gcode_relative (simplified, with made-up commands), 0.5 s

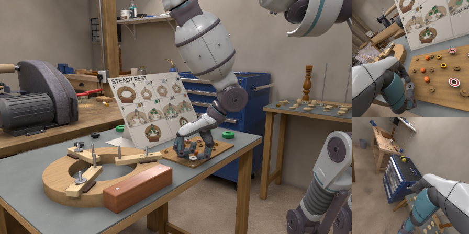R 599 53 573, 0 0 -100, 100 0 0, 119, tips 21 -14 152, 30 130 154, 6 130 155. L -40 565 13, 0 0 -100, -16 -99 0, 10, tips 24 -35 133, 27 -77 136, 9 -55 86. Base. Camera -887 663 373, 97 -5 -24, -5 -100 0

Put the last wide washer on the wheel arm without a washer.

T2 G91 G1 X0.1 Y-0.2 Z10.2 A0.0 B0.0 C0.0 S6.3
T2 M100 (middle) 0.0 -1.1 -5.0
